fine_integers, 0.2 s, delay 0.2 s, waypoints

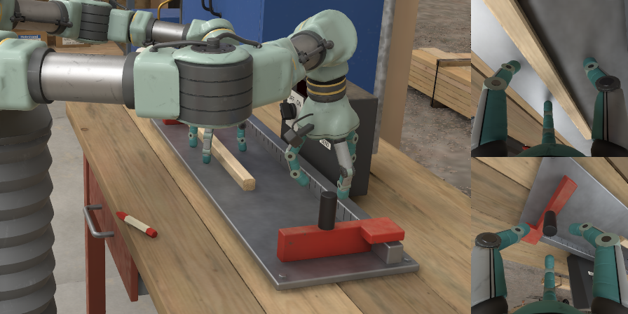R 629 -216 144, 19 9 -98, -1 100 9, 70, tips 0 -43 147, 37 21 147, -37 21 147. L 597 286 20, 0 0 -100, 100 0 0, 106, tips 0 67 151, 51 -31 153, -48 -31 153. Camera 74 -1267 619, 32 88 -35, 94 -33 5
62867,-21608,14364,-26,29508,1350,6971,0,-4300,14666,3701,2145,14689,-3701,2146,14690,59663,28640,2007,22232,22172,9,10649,0,6725,15140,5073,-3136,15264,-4762,-3105,15260

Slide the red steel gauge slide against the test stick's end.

62977,-21564,14282,-33,29586,1305,6996,0,-4263,14686,3728,2174,14694,-3728,2175,14695,59689,28730,1795,22244,22178,-15,14210,0,8164,14681,6989,-4065,14651,-7075,-4076,14671
